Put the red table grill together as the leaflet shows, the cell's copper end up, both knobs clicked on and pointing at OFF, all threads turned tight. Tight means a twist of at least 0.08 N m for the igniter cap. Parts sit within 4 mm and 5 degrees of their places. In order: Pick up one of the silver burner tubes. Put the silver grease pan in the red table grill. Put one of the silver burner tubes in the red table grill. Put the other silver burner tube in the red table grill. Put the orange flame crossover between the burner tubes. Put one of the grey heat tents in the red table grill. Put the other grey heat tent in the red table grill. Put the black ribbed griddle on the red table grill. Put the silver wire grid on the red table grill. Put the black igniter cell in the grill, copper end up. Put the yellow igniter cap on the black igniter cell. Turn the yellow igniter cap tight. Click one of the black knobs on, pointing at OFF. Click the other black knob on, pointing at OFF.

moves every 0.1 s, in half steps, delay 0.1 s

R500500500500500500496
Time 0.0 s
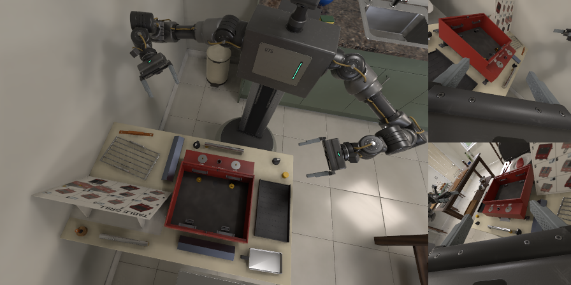C564 R459667386545535418413538469110e436682491 L593682323408537489476467591110e708684353

R508508497502496502500
R521522493503488504487
R538538489507480509500
R548548484508474513491
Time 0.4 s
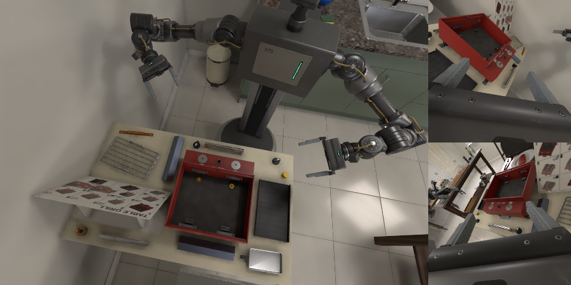C564 R462671385549539422414536464097e435679490 L593682323408537489476467591110e708684353

R557556483508470515500
R561560481508466517487
R561562481508466517500
R557562483508466517500e486304466
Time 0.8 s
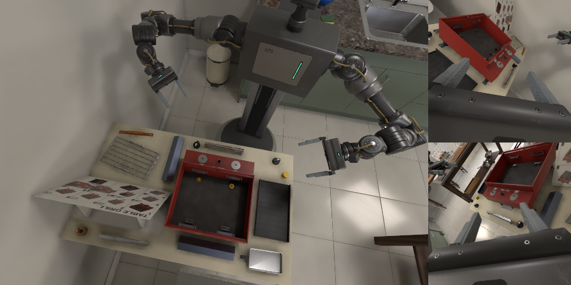C564 R474682381560549437420530447075e431662488 L593682323408537489476467591110e708684353

R555562483506468517500e498292431
R563568480505464521486e509322380
R576580473503456525500e514370338
R584592470503450527486e521416317
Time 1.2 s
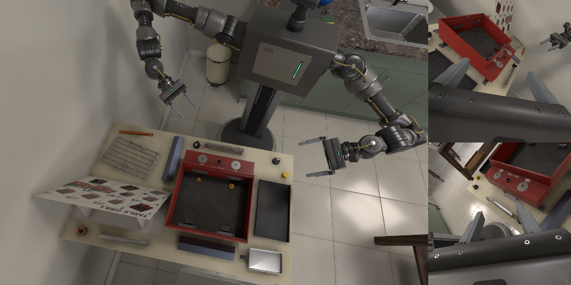C564 R486696377565561455432521430061e432626467 L593682323408537489476467591110e708684353

R589596467499448528500e532454306
R589596469497448528494
R589594469495448528500
R582588472493452525500
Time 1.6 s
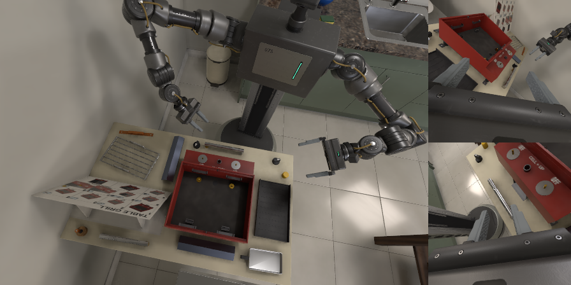C564 R503715371565573478458510410042e439620430 L593682323408537489476467591110e708684353

R572576475491456523500e556524372
R555560479490466517500e539530412
R538540485493476511500e525530443
R523524491495486507500e514522467
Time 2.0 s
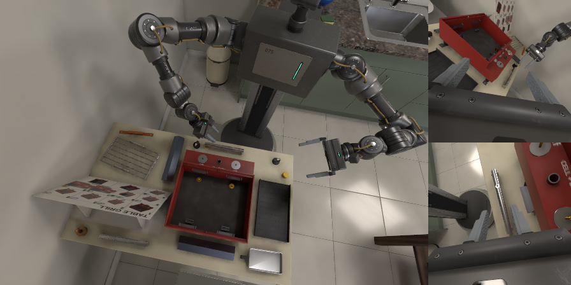C564 R515728366559580490481502402042e448625410 L593682323408537489476467591110e708684353

hold
hold
R500500500
hold
R500502500
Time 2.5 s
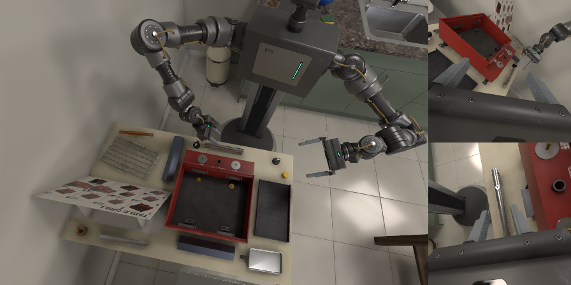C564 R516729366558581490483500401042e449626408 L593682323408537489476467591110e708684353

R508510499
R514518500
R512516499
hold
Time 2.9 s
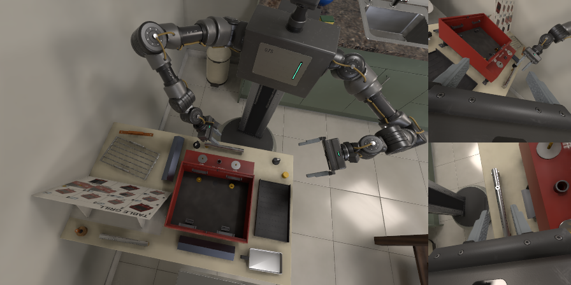C564 R518731366558581490483500401042e450628406 L593682323408537489476467591110e708684353

hold
R500500502
hold
hold
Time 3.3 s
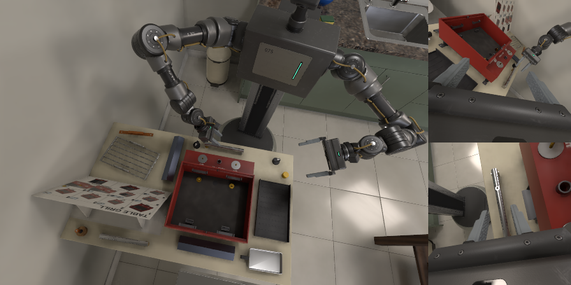C564 R518732366558581490483500401042e450628406 L593682323408537489476467591110e708684353

R485496508500506500500
R463490520498514500500
R437482535498524500500
R416476544498532502500
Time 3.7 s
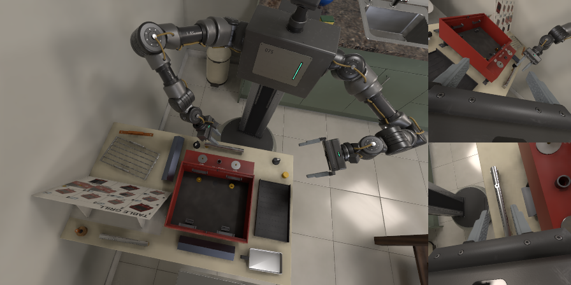C564 R514731368557581486477500403042e445627414 L594682322408537489476467591110e708684353

R397472554498540502500
R386468558498544502500
R379466564498546502500
R381466562498544502500
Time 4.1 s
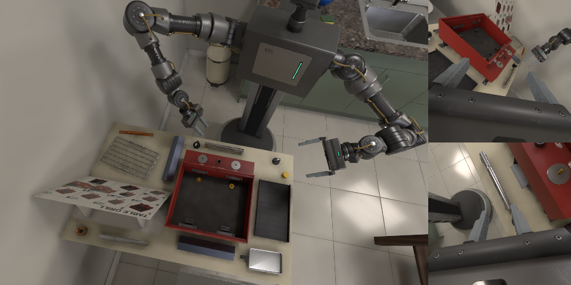C564 R493725378550581470452498413042e433625444 L593682323408537489476467591110e708684353

R401472554498538502500
R418478542500530502500e487546635
R429482536500526502500
R436484532500524502500
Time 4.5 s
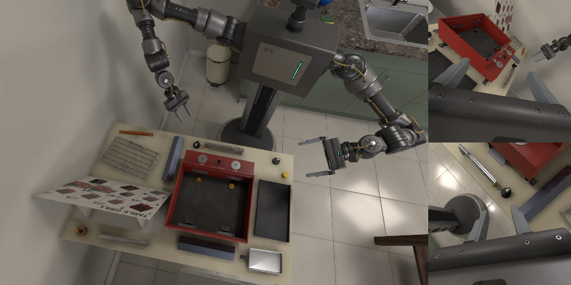C564 R474719389541581457432496427042e430634474 L593682323408537489476467591110e708684353

R444486529500522502500e506538581
R450486526500518502500e511496554
R451486524500518502500
R455488523500516502500
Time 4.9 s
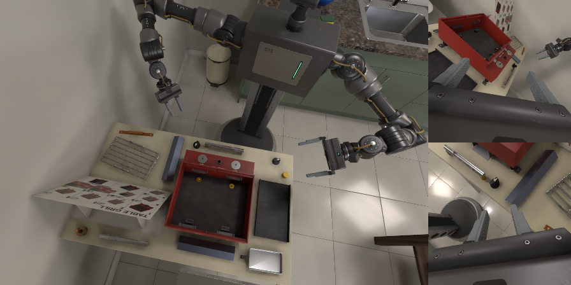C564 R463717394534580451422495437042e432636487 L593682323408537489476467591110e708684353

R463490520500514502500
R476494513500508500500
hold
hold
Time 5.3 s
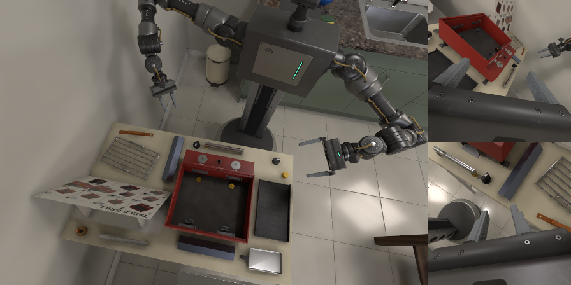C564 R457715398530580448417495444042e434630490 L593682323408537489476467591110e708684353

hold
hold
hold
hold
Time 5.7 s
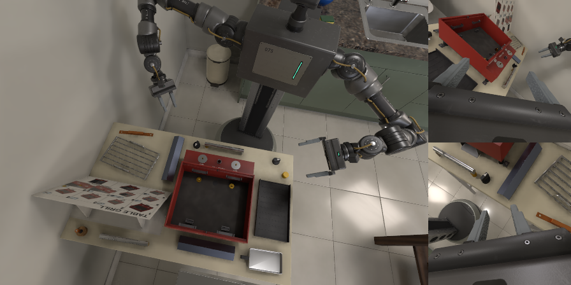C564 R457715397530580448417495444042e434630490 L593682323408537489476467591110e708684353

R502500500
hold
hold
hold
R517504490502494500500
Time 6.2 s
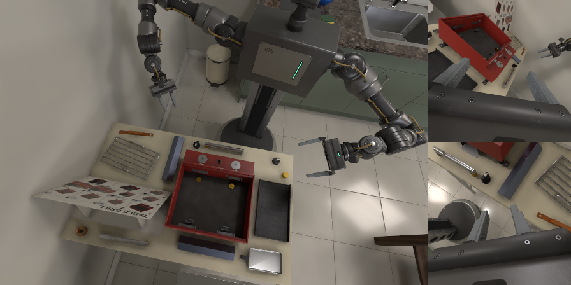C564 R457715398530580448417495444042e434630490 L593682323408537489476467591110e708684353

R535508480502488500500
R545512475502484500500
R541510477500484500500
R541508479500484500500e489520460
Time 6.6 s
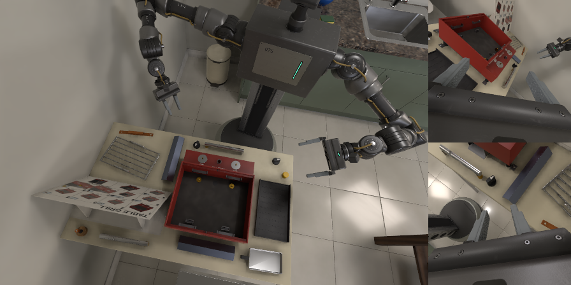C564 R465717393534581452423495436042e431642486 L593682323408537489476467591110e708684353

R543508479500484498500e495462439
R558510469502476500500e501412395
R580516458502468498500e505410362
R595522447502462498500
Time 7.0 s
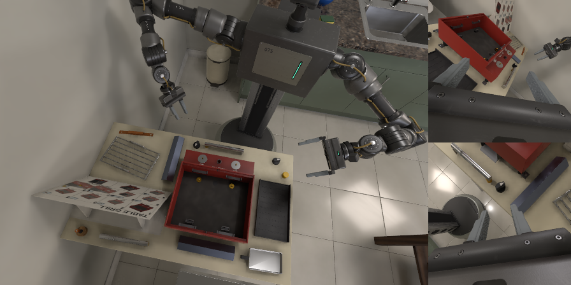C564 R476719388541581459434496425042e430629467 L593682323408537489476467591110e708684353

R608524441502458498500
R617526438500456498500
R621526438500454496500
R616526442502456496500e554510343
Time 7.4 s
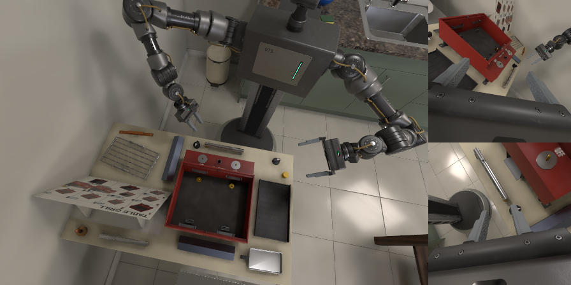C564 R498725376552581474458498409042e437624433 L593682323408537489476467591110e708684353

R599520448502460498500e554514372
R580516458500468498500
R554510470498478498500
R534508482500486500500
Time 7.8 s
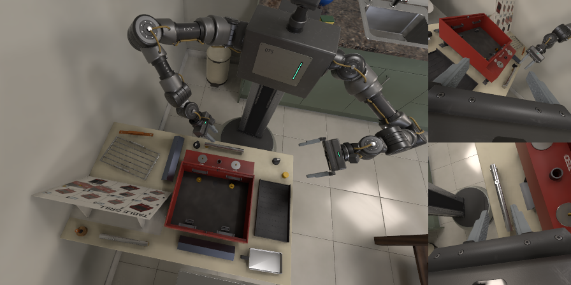C564 R515728367558581488480500402042e446627411 L593682323408537489476467591110e708684353

R515502492500492500500
hold
R500500500
hold
hold
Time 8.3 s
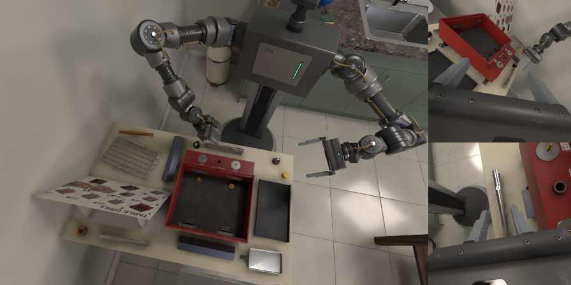C564 R517729366558581490484500401042e448627408 L593682323408537489476467591110e708684353

hold
hold
R498500500
hold
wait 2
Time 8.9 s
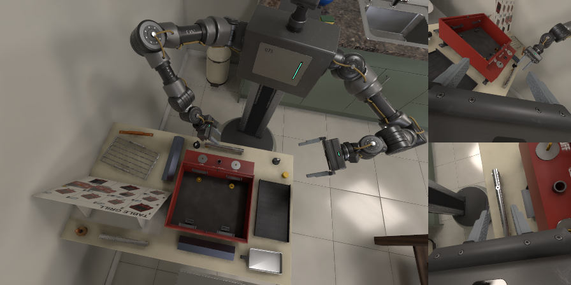C564 R516729366558581490483500401042e448627408 L593682323408537489476467591110e708684353

R500502502 L500502500
R500510502e500510502 L500510500e500510500
R500526500e500528502 L500526500e500526500
R500544500e500544500 L500544500e500544500
R500556500e500554498 L500556500e502552502
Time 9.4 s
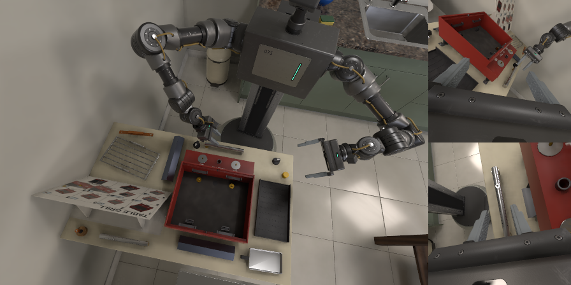C564 R516734366558581490483500401042e448632408 L593687323408537489476467591110e708689353

R500560500e500558496 L500560500e501556504
R500554500e500554498 L500554500e502552502
R500550500e500548500 L500548500e500550500
R500548500e500548500 L500548500e500548500
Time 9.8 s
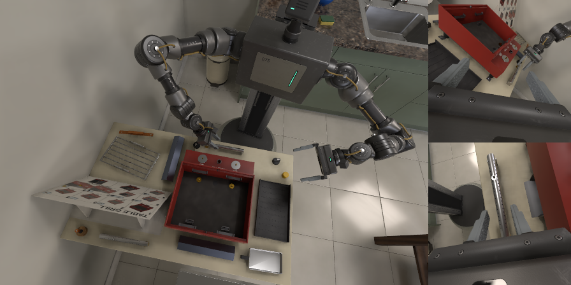C564 R516745366558581490483500401042e448643408 L593698323408537489476467591110e708699354

R500544500e500544502 L500544500e500546500
R500530500e499534506 L500530500e499538496
R500514500 L500514500
R500502500 L500502502
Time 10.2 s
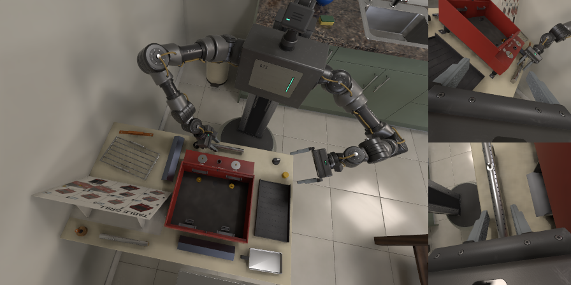C564 R516751366558581490483500401042e448650409 L593705323408537489476467591110e708707353

hold
hold
hold
R502500500
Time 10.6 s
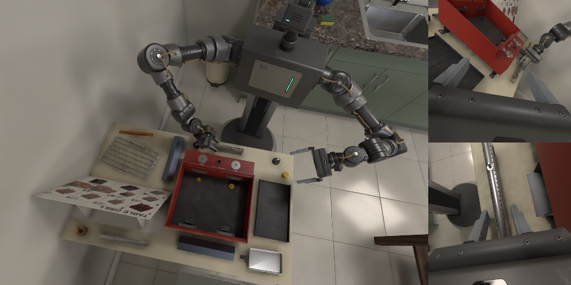C564 R516751366558581490483500401042e448649409 L593705323408537489476467591110e708706353

R514500498
R527500495
R531500496500502500500
R527498497e505506491
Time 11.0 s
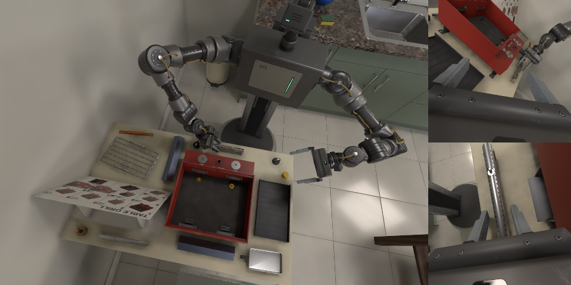C564 R520751365558581490483500401042e450650406 L593705323408537489476467591110e708706353

R516498498
hold
hold
R500500500498500500460
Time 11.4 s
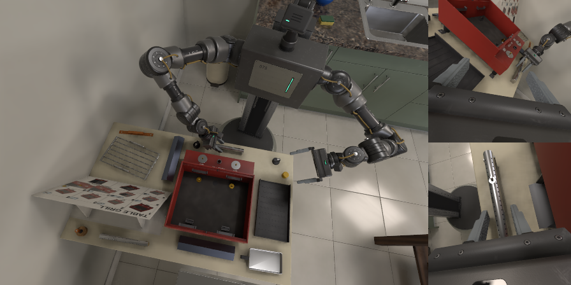C564 R522751365558581490483500402042e450650405 L593705323408537489476467591110e708707353

R500500500498500500460
R500500502500500500460
hold
R500500500500500500474
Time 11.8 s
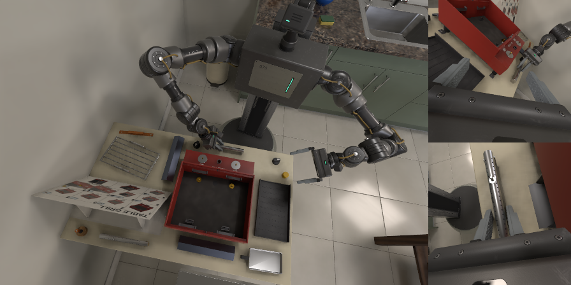C564 R522751365558581489483500402018e450650406 L593705323408537489476467591110e708707353

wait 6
R500498500
R500492500e500492500 L500492500e500492500
R500480500e500480500 L500480500e500480500
R500466500e500466500 L500466500e500466500
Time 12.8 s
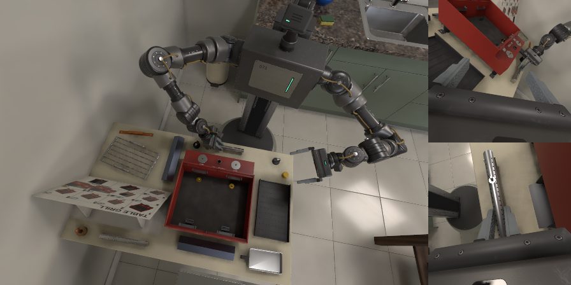C564 R522750365558581489482500402018e450649405 L593704323408537489476467591110e708705353

R500452502e500456502 L500454502e500456498
R500444502e500448504 L500446502e499452496
R500444500e500448504 L500446500e498452498
R500450500e500452500 L500450500e500452500
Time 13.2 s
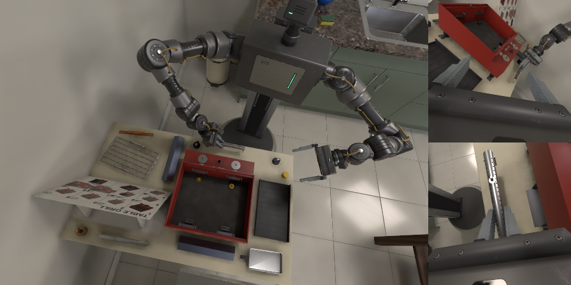C564 R522741365558581489483499402018e450639406 L593694323408537489476467591110e708696353

R500452500e500452500 L500452500e500452500
R500454500e500454500 L500454500e500454500
R500454500e500456500 L500454500e500454500
R500454500e500456500 L500456502e500454502
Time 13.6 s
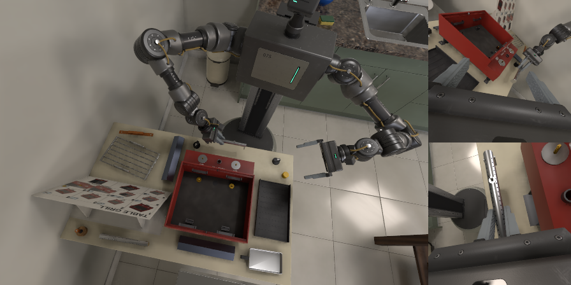C564 R522731365558581489483499402018e450630406 L593685323408537489476467591110e708686352

R500450500e500452500 L500452502e500452500
R500452500e500452500 L500452500e500452500
R500454502e500454500 L502452500e500454500
R500456502e500456500 L502456500e500456500
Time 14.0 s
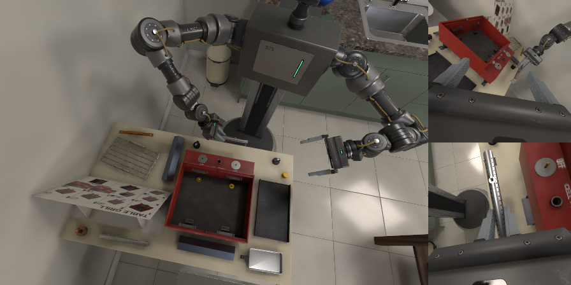C564 R522722365558581489483499402018e450620406 L593676323408537489476467591110e708677353

R500460500e500460498 L500462500e502458502
R500472500e500470496 L500472500e501466504
R500486500e499486496 Le501482504
hold
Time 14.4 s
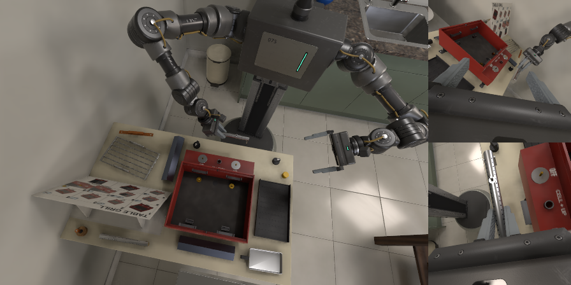C564 R522715365558581489483499402018e450614405 L593669323408537489476467591110e708670353

hold
hold
hold
L500498502
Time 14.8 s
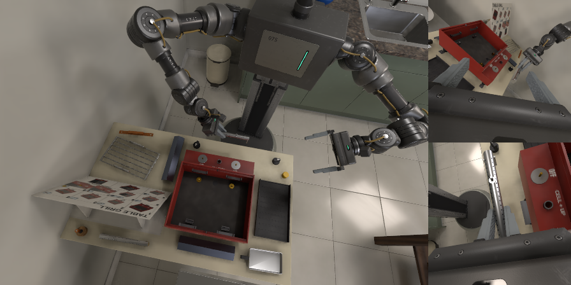C564 R522715365558581489483499402018e450614405 L593669323408537489476467591110e708671353

hold
R494498499
R484496498500504500500
R470492496500508500500
R456488495500512500500
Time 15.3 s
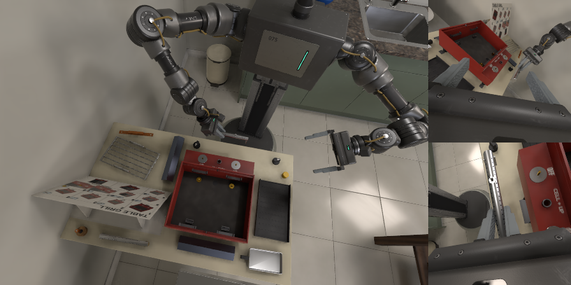C564 R520715364558581488480500402018e449614407 L593669323408537489476467591110e708671353

R442484493500514500500
R430482493500518500500e476482547
R418478496500522500500e473478559
R404470496500528500500e469476573
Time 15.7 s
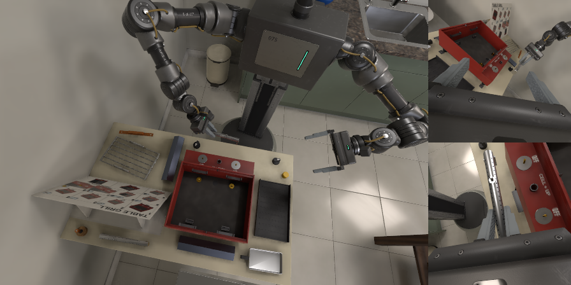C564 R506711363556581481469499405018e444611417 L593669323408537489476467591110e708671353

R395466501500532500500e468478583
R388462506500534500500e471478587
R390462512500534500500e475480590
R393460515500536500500e478482592
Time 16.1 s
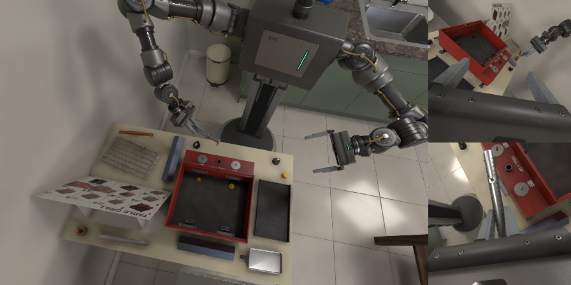C564 R485704364550581469448500414018e438607434 L593669323408537489476467591110e708671353

R397460521500536500500e482486593
R400462526500538500500e484492595
R404464530500538502500e489494591
R409468535502536502500e493496588
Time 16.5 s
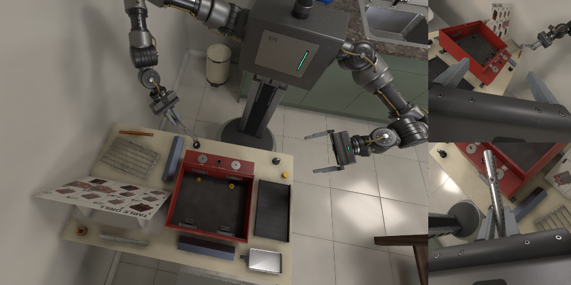C564 R465697369541580457428499430018e434605453 L593669323408537489476467591110e708671353

R417470538502536500500e498498582
R422474541500536500500
R430478542500534500500
R436484542500532502500
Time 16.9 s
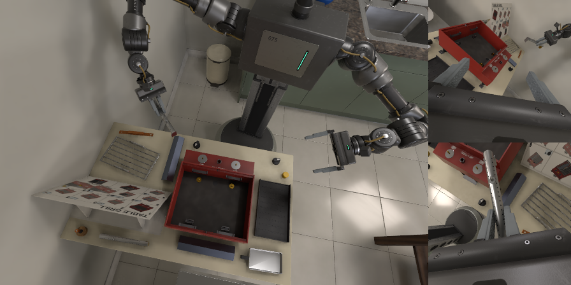C564 R450692377530580449414500449018e434606470 L593669323408537489476467591110e708671353

R442488543502532502500
R448492542502532502500
R455496541500530500500
R459500541500530500500
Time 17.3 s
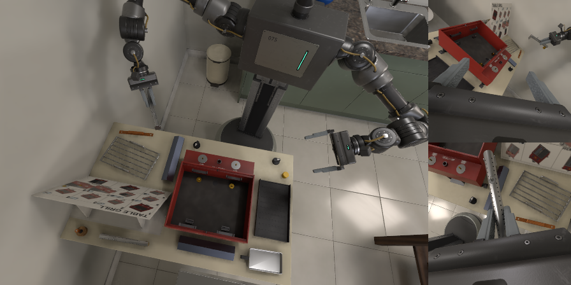C564 R439690385518581444405500469018e435610483 L593669323408537489476467591110e708671353

R462506544500530500500e510514550
R464512544502532500500e508518547
R470522545500536500500e508524547
R483540542500542500500e505534541
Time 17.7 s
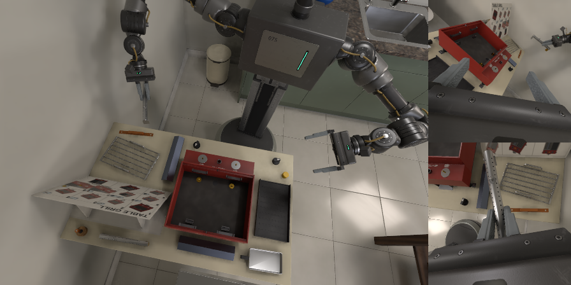C564 R432692394505581441400500491018e437613493 L593669323408537489476467591110e708671353

R504560529500544500500e494562530
R528562503502534500500e479590503
R539550481502520500500e474602483
R542534467500510502500e476592469
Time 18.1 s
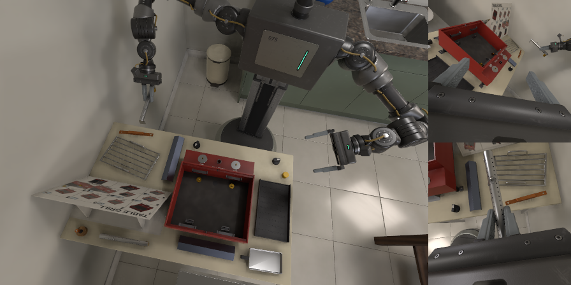C564 R435703396492581442401500514018e434628495 L593669323408537489476467591110e708670353

R543524463e479576461
R541514463500502500500e482564453
R541508463e484556450
R539506463500498500500e485544446
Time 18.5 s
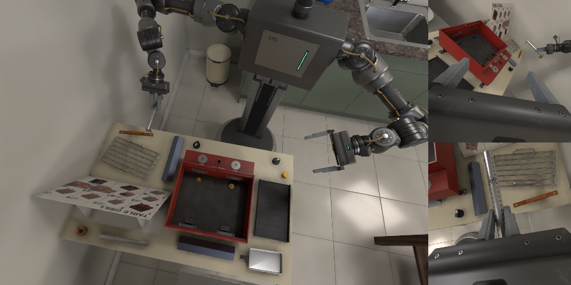C564 R443707389490581442401500516018e430642487 L593669323408537489476467591110e708671353

R537502462e487528444
R533496462500496500500
R533494464500496500500
R530492467500496500500e492510453
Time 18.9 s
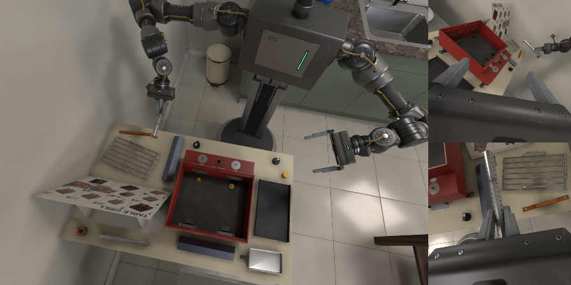C564 R450707381491581442401500514018e428647476 L593669323408537489476467591110e708671353

R528488469500496500500e494500453
R524486473500496500500e495496459
R521488474500496500500e494496465
R517488478e496494469
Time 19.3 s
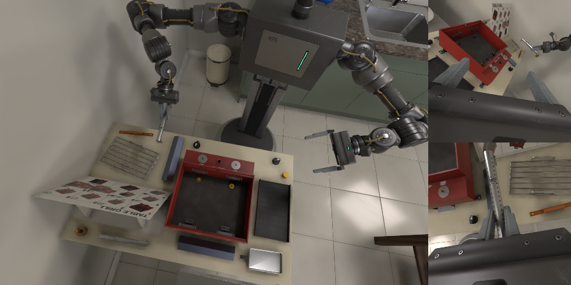C564 R455705375493581442401500511018e427647467 L593669323408537489476467591110e708671353

R515488480500498500500e497492471
R512488483500496500500e499492478
R510490487e500492482
R507494491e497496490
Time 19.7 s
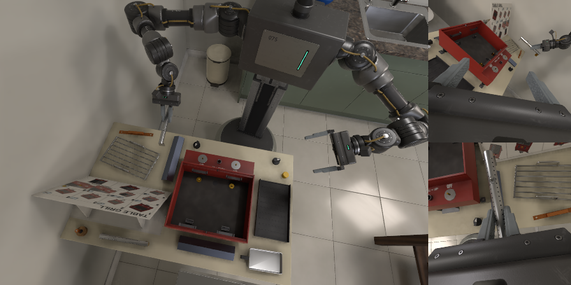C564 R457703372494581442400500509018e427646463 L593669323408537489476467591110e708671353

R505494495e501496490
R502496498e498496498
hold
hold
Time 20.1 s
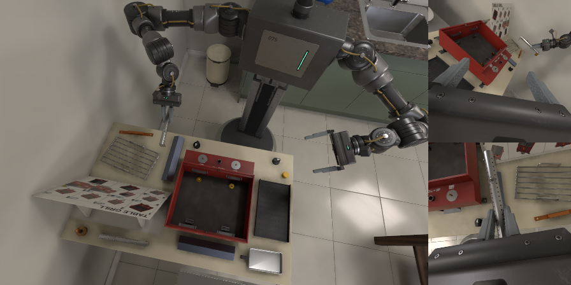C564 R458702371494581442400500509018e427645461 L593669323408537489476467591110e708671353

hold
B502500500
B512500500
B527500499
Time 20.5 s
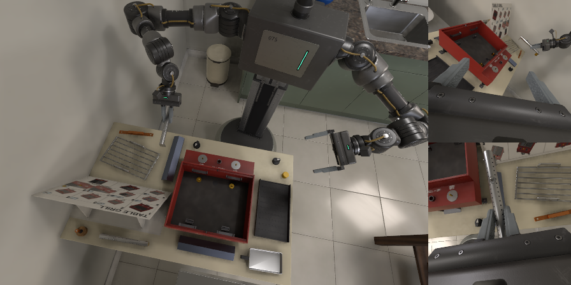C564 R458702370494581441400500509018e426645460 L593668322408537489476467591110e708671352

B538500499
B538500498
B528500498
B512500497
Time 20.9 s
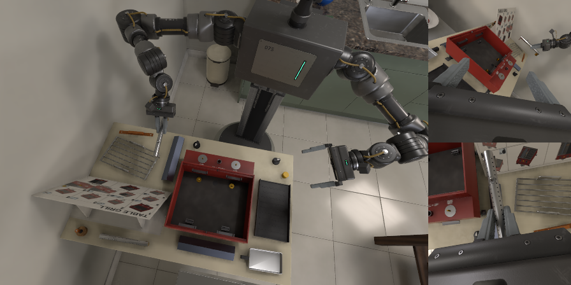C564 R452704354495582443400500509018e421645446 L587670305408537490476466591110e702671338

B502500492
B499500484
B499500472
L495502493 B499500461
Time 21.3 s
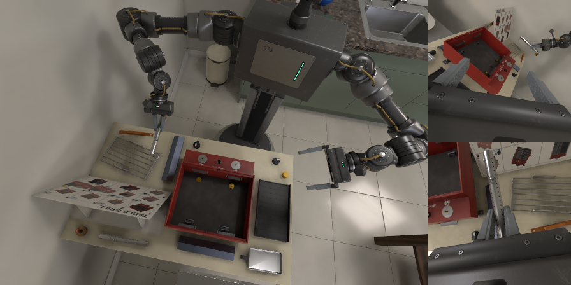C564 R449701364491581441401499514018e422645454 L582668309407537494481468593110e697670332

R493508489 L490508485 B500500450
B501500442
R499496508 L499496506 B500500434
B499500428
